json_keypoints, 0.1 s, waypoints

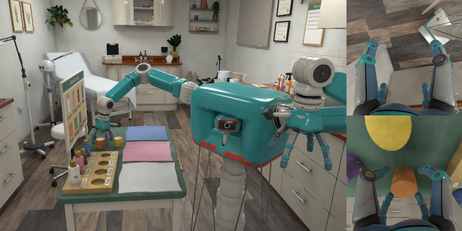R 418 -583 860, 15 -10 -98, 97 19 13, 78, tips 0 -46 123, 45 0 123, 0 45 123, -45 0 123. L 374 443 1135, 0 -1 -100, 0 -100 1, 126, tips 0 73 123, 73 0 123, 0 -73 123, -73 0 123. Base. Camera 1033 704 1426, -64 -72 -29, -75 66 2
{"right": {"points": [400.3, -571.5, 977.7, 370.4, -592.6, 853.4, 465.4, -573.8, 865.7], "thumb": [0.0, -45.7, 123.4], "index": [45.1, 0.0, 123.2], "middle": [0.0, 45.3, 123.1], "ring": [-45.5, 0.0, 123.0]}, "left": {"points": [373.5, 444.3, 1255.5, 373.6, 370.4, 1136.0, 373.5, 516.5, 1135.0], "thumb": [0.0, 72.7, 123.1], "index": [72.8, 0.0, 123.1], "middle": [0.0, -72.8, 123.1], "ring": [-72.8, 0.0, 123.1]}, "base": [0.0, 0.0, 0.000]}

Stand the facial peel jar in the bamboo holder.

{"right": {"points": [399.5, -571.5, 978.1, 374.8, -591.8, 854.4, 460.3, -574.9, 865.7], "thumb": [0.0, -41.2, 123.4], "index": [40.6, 0.0, 123.2], "middle": [0.0, 40.8, 123.1], "ring": [-41.0, 0.0, 123.0]}, "left": {"points": [373.3, 443.1, 1256.2, 373.2, 370.0, 1136.2, 373.2, 516.1, 1136.2]}}
